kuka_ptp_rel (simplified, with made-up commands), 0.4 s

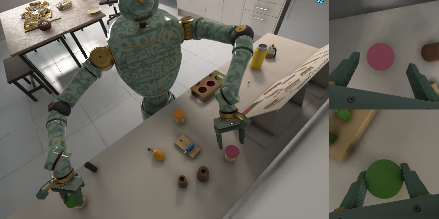R joints 57 64 -38 80 -154 87 14, 595 -568 60, 41 -27 -87, -53 -85 1, 55. L joints 114 23 -113 79 -116 61 35, 688 112 111, 49 -11 -86, -20 -98 1, 80. Torso joints 238. Base. Camera 893 -181 762, -61 15 -78, 40 91 -14

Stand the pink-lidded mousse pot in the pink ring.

R: PTP_REL {A1 -0.06, A2 0.08, A3 0.03, A4 0.11, A5 0.03, A6 0.00, A7 0.05}
R: GRIP(54.0)
L: PTP_REL {A1 -6.12, A2 -3.23, A3 0.40, A4 -8.60, A5 0.25, A6 -4.11, A7 -2.46}
